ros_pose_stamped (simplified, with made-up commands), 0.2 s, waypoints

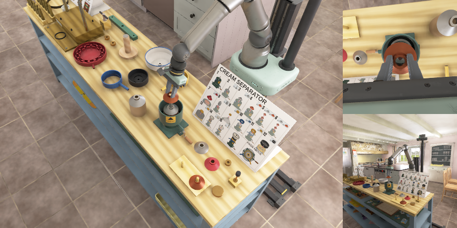R 614 -30 1054, 26 0 -97, 0 -100 0, 27. Base. Camera 1159 660 2049, -38 -47 -80, -78 62 0
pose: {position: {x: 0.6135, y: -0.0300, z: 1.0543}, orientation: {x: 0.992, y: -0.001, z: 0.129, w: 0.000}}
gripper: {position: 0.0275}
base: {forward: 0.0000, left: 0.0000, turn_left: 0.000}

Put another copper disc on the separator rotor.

pose: {position: {x: 0.6135, y: -0.0300, z: 1.0523}, orientation: {x: 0.991, y: -0.006, z: 0.130, w: 0.000}}
gripper: {position: 0.0000}
base: {forward: -0.0002, left: 0.0005, turn_left: 0.000}
